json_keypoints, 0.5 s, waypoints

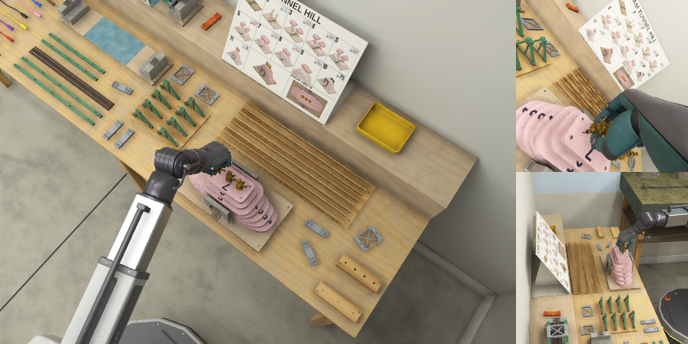R 740 190 195, 1 -23 -97, 100 8 -1, 18, tips 16 30 122, 23 65 123, 6 62 123, -8 29 66, -16 31 58. Base. Camera 459 -207 1386, 27 23 -93, 66 -75 0
{"arm": {"points": [738.6, 217.3, 312.1, 720.5, 188.1, 195.5, 758.5, 191.2, 195.1], "thumb": [15.8, 30.1, 122.0], "index": [23.5, 64.5, 123.0], "middle": [5.8, 62.0, 122.8], "ring": [-7.7, 29.1, 65.7], "little": [-16.5, 30.8, 58.2]}, "base": [0.0, 0.0, 0.000]}

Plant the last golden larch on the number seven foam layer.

{"arm": {"points": [740.3, 216.0, 305.9, 729.2, 186.1, 189.6, 753.3, 188.1, 189.3], "thumb": [16.5, 41.1, 118.8], "index": [23.4, 59.4, 121.9], "middle": [5.6, 55.6, 121.0], "ring": [-8.2, 28.8, 63.4], "little": [-15.7, 30.9, 59.5]}, "base": [0.2, -0.3, 0.000]}
